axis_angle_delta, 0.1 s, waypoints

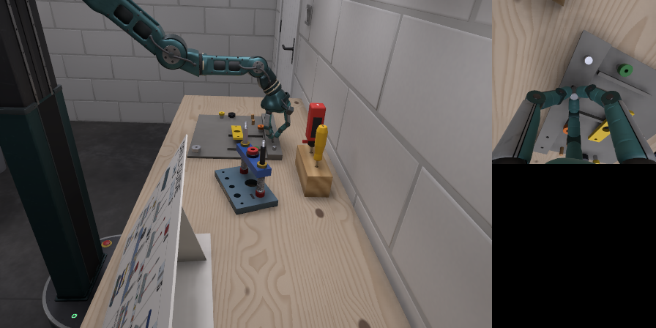R 660 44 56, 1 0 -100, -99 13 0, 9, tips 0 -12 152, 11 6 152, -11 6 152. Base. Camera 499 -1008 547, 6 86 -51, 100 -4 4

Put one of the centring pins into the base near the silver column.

position: -0.9 -0.8 1.1; rotation: 0.04 0.06 1.00 1.0; gripper: 0.0; thumb: 0.0 1.0 -0.5; index: -1.3 -0.8 -0.7; middle: 1.3 -0.7 -0.7
base: 0.0 0.0 0.0
